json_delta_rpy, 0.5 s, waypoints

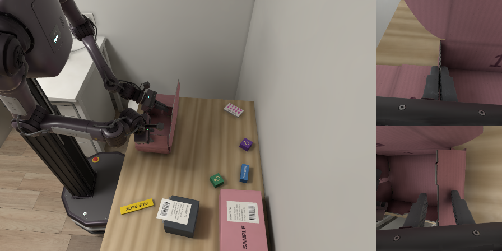R 383 -111 133, 21 34 -92, -8 -93 -36, 35. L 444 109 54, 86 -15 -49, -17 -99 0, 2. Base. Camera 505 -768 1014, 3 62 -78, 100 -5 0

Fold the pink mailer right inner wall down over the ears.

{"right": {"position": {"x": 10.6, "y": 66.9, "z": -19.3}, "rotation": {"roll": 0.3, "pitch": -0.1, "yaw": -0.1}}, "left": {"position": {"x": -1.6, "y": -2.1, "z": -7.8}, "rotation": {"roll": 0.1, "pitch": 0.6, "yaw": -1.0}, "grip": 0.00}, "base": {"forward": 0.0, "left": -0.1, "turn_left": 0.0}}
